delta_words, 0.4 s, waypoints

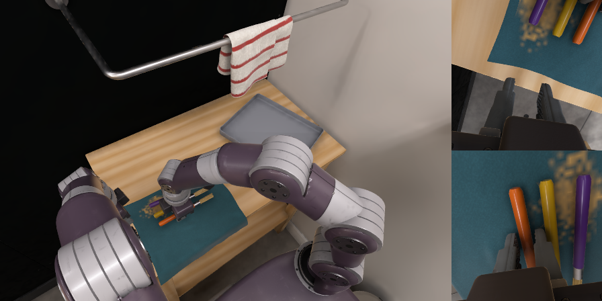R -77 767 334, -3 100 4, -56 -5 83, 21. L -219 720 294, 12 98 13, 71 1 -71, 30. Base. Camera 785, 7 80 60, 100 -8 0

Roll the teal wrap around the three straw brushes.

R right 4 up 15 away 9 L down 1 away 4 tipaway 0
